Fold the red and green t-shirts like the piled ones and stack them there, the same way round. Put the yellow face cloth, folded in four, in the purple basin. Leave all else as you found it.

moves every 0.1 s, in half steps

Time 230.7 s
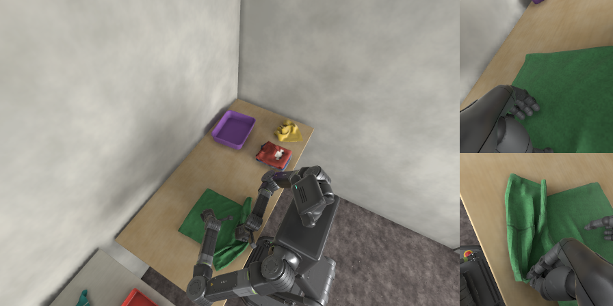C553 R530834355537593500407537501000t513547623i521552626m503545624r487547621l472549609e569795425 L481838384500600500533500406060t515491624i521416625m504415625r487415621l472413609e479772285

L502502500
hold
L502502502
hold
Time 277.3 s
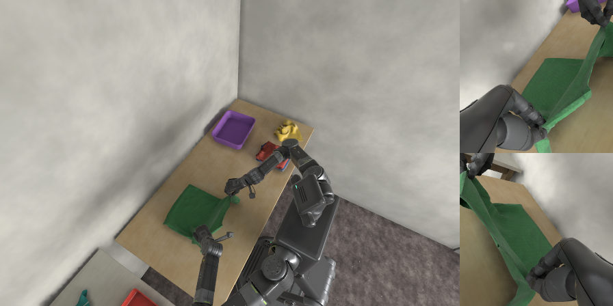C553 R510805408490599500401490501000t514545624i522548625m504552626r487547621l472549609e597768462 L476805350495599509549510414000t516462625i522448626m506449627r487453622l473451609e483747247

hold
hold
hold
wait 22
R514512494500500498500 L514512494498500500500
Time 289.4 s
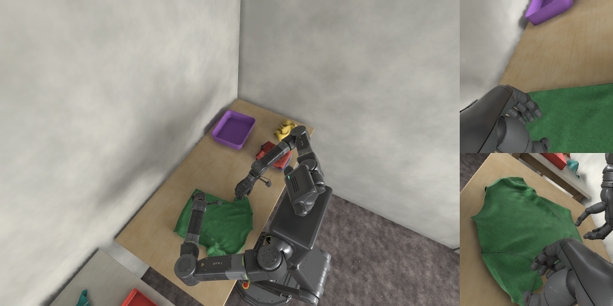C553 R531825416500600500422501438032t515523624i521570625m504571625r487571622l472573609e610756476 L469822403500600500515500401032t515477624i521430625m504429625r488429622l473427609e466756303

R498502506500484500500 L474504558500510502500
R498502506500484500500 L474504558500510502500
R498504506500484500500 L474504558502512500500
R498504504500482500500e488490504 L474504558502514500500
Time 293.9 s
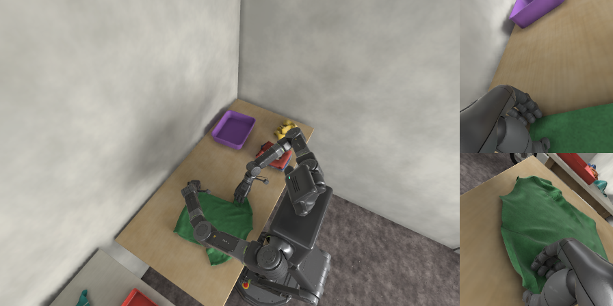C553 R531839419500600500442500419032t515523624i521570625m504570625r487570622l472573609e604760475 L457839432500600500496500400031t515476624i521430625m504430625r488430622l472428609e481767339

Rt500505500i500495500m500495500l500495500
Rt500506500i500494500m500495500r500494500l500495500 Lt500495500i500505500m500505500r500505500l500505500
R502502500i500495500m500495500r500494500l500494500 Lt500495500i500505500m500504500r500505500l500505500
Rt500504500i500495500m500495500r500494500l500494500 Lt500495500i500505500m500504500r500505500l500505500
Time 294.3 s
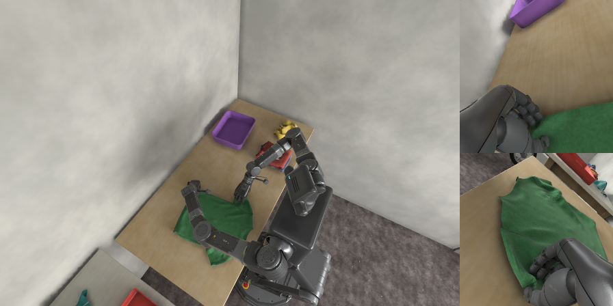C553 R531839419500600500442500419020t515530625i521565626m504564625r487562622l472566609e604760475 L457839432500600500495500400021t515472625i521437625m504436625r488436622l472434609e481767339

R502504500t500505500i500494500m500495500r500494500l501494500 Lt500495500i500505500m500504500r500505500l500505500
Rt500505500i500494500m500495500r500494500l501494500 Lt500494500i500505500m500504500r500505500l500505500
Rt500505500i500494500m500495500r500494500l500494500 Lt501494499i500505500m500504500r500505500l500506500
Rt500506500i500493500m500495500r500494500l500494500 Lt501493499i500505500m500504500r500505500l500506500
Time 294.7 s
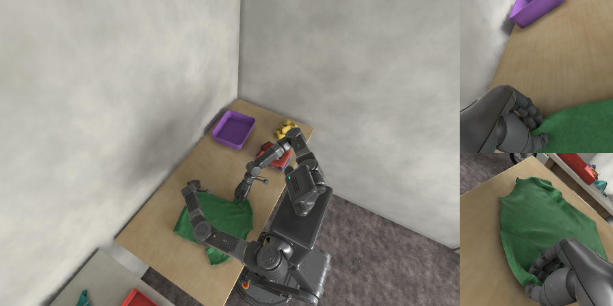C553 R530839419500600500442500419009t515535625i521559626m504558625r487555622l473558609e604760475 L457839432500600500495500400011t514468625i521443625m504441625r488442622l472441609e481767340

Rt500506500i500493500m500495500r500494500l500494500 L502502498t501493500i500505500m500504501r500505500l500506500
Rt500506499i500493499m500495500r500494499l500494500 L502502498t500495500i500506500m500504501r500505500l500506500
Rt500508500i500496499m500495500l500494500 L500504496t500495500i500506499m500504500r500505500l500506500
Rt500509499m500494500 Lt500493500i500507499m500505500r500505500l501505500
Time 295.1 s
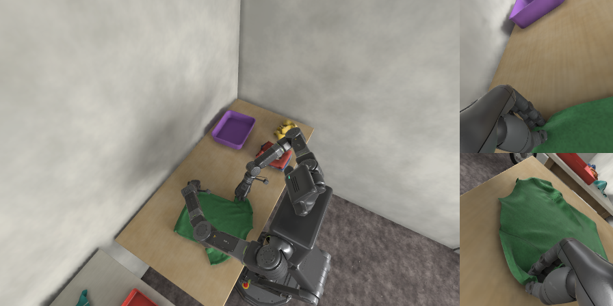C553 R530839419500600500442499419002t515537626i521555627m504554626r487548621l472551610e604760475 L458839432500600500495500400003t515464625i521447626m504446626r488448622l472448610e481767339

Rt500504499m500494500 L500504496t500495499i500506498m500505500r500505500
R504504502t501512496i499492498m500496498 Lt500497499m500505500
Rt502527491i499484495m501492496 Lt500493498i499504499m500502499
R502504500t504538484i498478491m501490494 Lt502479493i499509496m500504497
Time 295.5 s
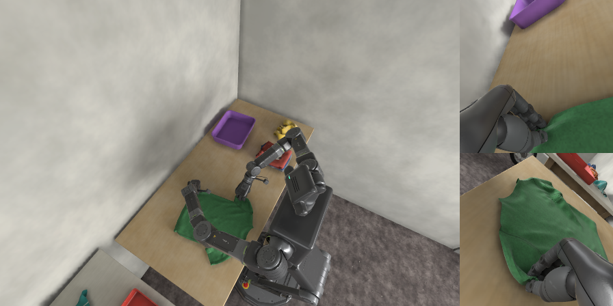C553 R531839419500600500442500419000t515539626i521554627m504552626r487547621l472549610e604760475 L458839432500600500495500400001t515466626i521450625m504449626r488453622l473451610e481767340

Rt504540481i498477490m501488494 Lt503467487i498515494m500506496
Rt504540481 Lt505461482i497520491m500509495
L500504496
Li497521490
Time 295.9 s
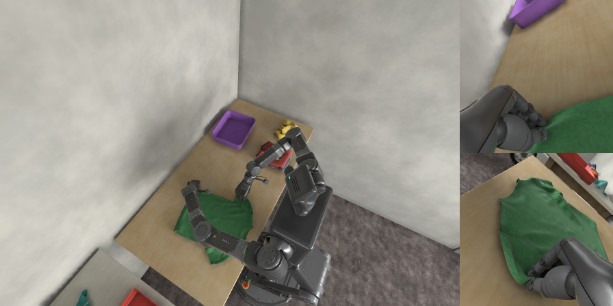C553 R531839419500600500442500419000t515540626i521554627m503550626r487547621l472549610e604760475 L458839432500600500495500400000t515463626i523448626m503449626r488453622l473451610e481767339

Lt504462482i496521490m502510495
hold
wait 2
R502502500
hold
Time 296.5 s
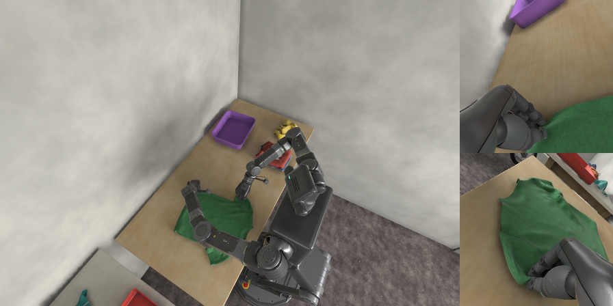C553 R531839419500600500442500419000t515540626i521554627m503550626r487547621l472549610e604759475 L457839432500600500495500400000t515462626i522447626m504448626r488453622l473451610e481767339

hold
R500504498
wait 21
R500500498 L500502496
R500482496504500498500 L500494494504500498500
R498464490510500496500 L498486492506500498500
R494452482512500496500i498476489 L498480490508500496500
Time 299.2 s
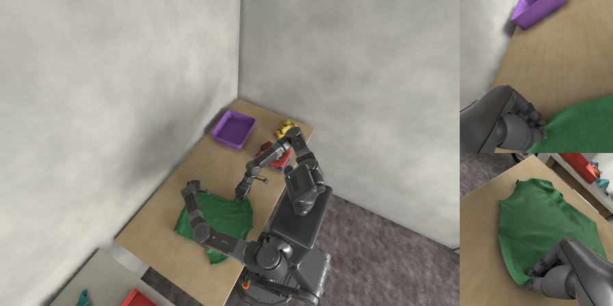C553 R531836419502600503442503419000t515541626i521554627m503550626r487547621l472549610e603758475 L457838431501600502495502400000t515462626i522447626m504448626r488453622l473451610e480767337

R492450476510500496500 L496476488510500496500
R490454472510500496500 L496478486510500496500
R490458468510500496500 L496480484508500498500
R486462464510500496500 L496484484506500498500
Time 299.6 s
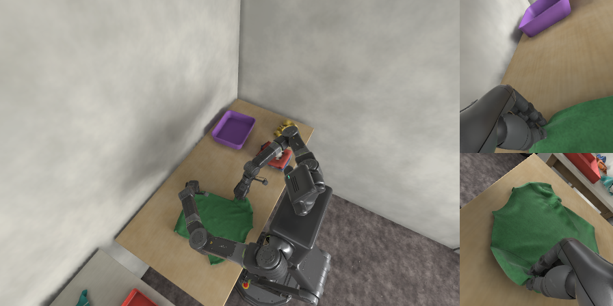C553 R528826414504599511442511419000t516541626i522554627m503550626r487547621l472549610e598758476 L456834429503600509496509400000t515462626i522447626m504448626r488453622l473451610e477767331

R486468462508500496500 L494484482506500496500
R484472458508498496500 L494486480508500496500
R484474456508500496500 L494486478508500496500
R484476452508500496500 L492488478508500498500
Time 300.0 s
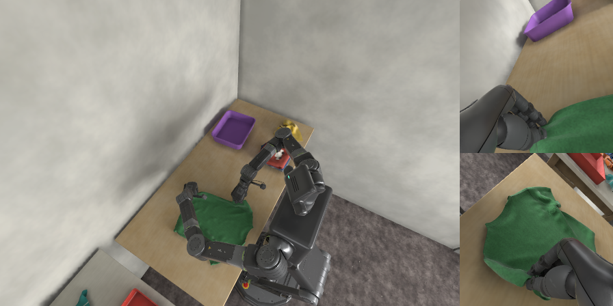C553 R525820406507598517443518420000t516541626i522554627m503550626r487547621l472549610e586759474 L455831426506599514496514401000t515462626i522447626m504448626r488453622l473451610e475768325

R484482454510500498500 L492488478508500498500
R482484454510500498500 L494490480506500496500
R482488452508500496500e430504472 L492492478506500496500
R482494450508500496500 L494496478508500498500
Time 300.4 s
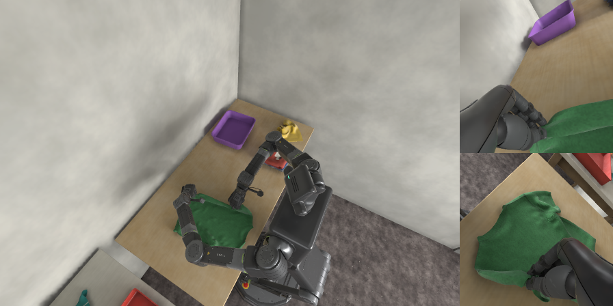C553 R521817396510597523443524421000t516541626i522554627m503550626r487547621l472549610e572761469 L453829422508598519496519402000t515462625i522447626m504448626r488453622l473451610e474769319

R482498450508500498500 L492498478508500498500
R482502450508500498500 L492498478506500496500
R482504452508500498500 L494498478506500496500
R482506452508500496500 L494498478508500498500
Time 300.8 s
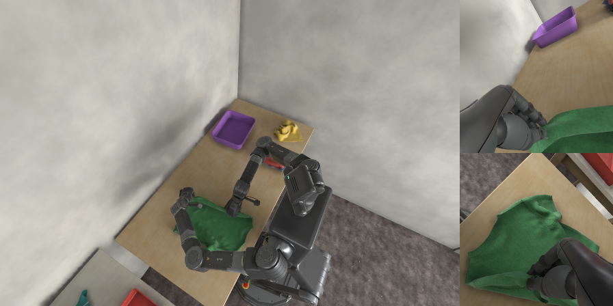C553 R516817386512595529444531423000t516541626i522554627m503550626r487547621l472549610e559763460 L451829417510597524497524403000t515462625i522447627m504448626r488453622l473451610e474772314

R484510452508500496500 L492498478508500498500
R484516456510500498500 L494502480508500496500
R486522458510500498500 L494504482508500496500
R486526460508498496500 L496510482508500498500
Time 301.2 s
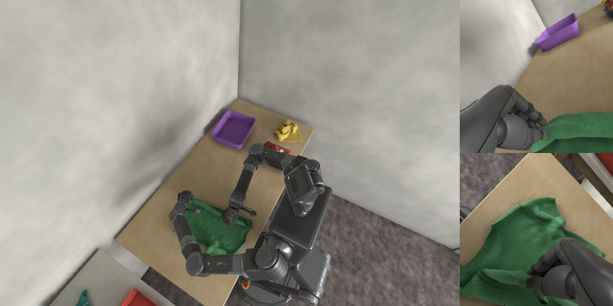C553 R512821376515592535445537426000t516541626i522554627m503550626r487547621l472549610e548766450 L450830413513595529498530405000t515462625i522447627m504448626r488453622l473451610e476775310

R488532464508500496500 L496510484508500498500
R490538470510500498500 L498514486508500496500
R492542476512500498500 L498514490508500496500
R496544484510500496500 L500516494508500496500
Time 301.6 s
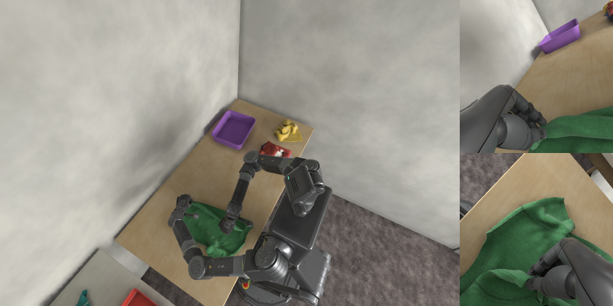C553 R510829370518589542446545429000t516541626i522554627m503550626r487547621l472549610e542770440 L448833410515592535499536407000t515461625i522447627m504448626r488453622l473451610e478779308

R498544488508500496500 L500514496508500498500e510512504
R500526494506500498500 L500510498506500498500e504506502
Le502502500
R502498502
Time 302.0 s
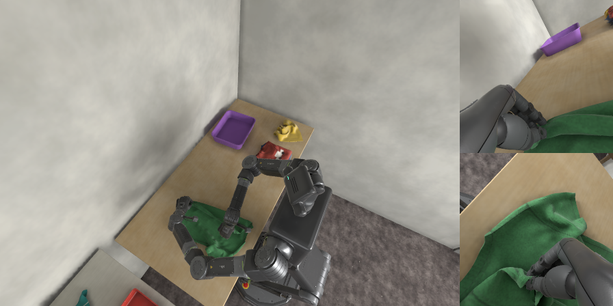C553 R509835368520586547447550431000t516541626i522554627m503550626r487547621l472549610e540772435 L448835410517591539499540408000t515461625i522447627m504448626r488453622l473451610e479781308

L504496500
hold
hold
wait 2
R504500502 L502498502
